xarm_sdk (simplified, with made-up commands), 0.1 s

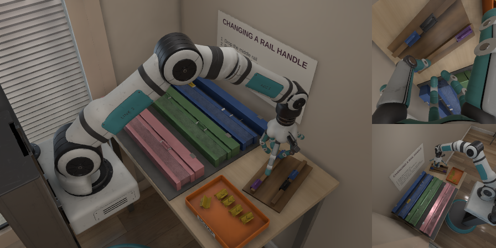R 663 -181 61, -2 4 -100, -19 98 4, 33, tips 0 -24 147, 113 -37 129, 14 20 147, -14 20 147, -111 -36 131. Base. Camera -37 -654 942, 41 60 -68, 81 -58 -3
arm.set_servo_cartesian([663.0, -180.9, 60.6, 177.5, -0.6, -168.9])
arm.set_gripper_position(177)
arm.move_thumb(0.0, -24.5, 146.6)
arm.move_index(112.5, -36.7, 129.1)
arm.move_middle(14.3, 19.7, 146.8)
arm.move_ring(-14.3, 19.9, 146.8)
arm.move_little(-111.0, -36.4, 130.8)
base.move(0.0, 0.0, 0.0)

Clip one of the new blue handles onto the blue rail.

arm.set_servo_cartesian([690.9, -167.5, 53.8, 176.9, -0.3, -166.9])
arm.move_thumb(0.0, -24.3, 146.6)
arm.move_index(113.2, -36.9, 129.6)
arm.move_middle(14.1, 19.6, 146.9)
arm.move_ring(-14.0, 19.4, 146.8)
arm.move_little(-113.2, -36.9, 128.6)
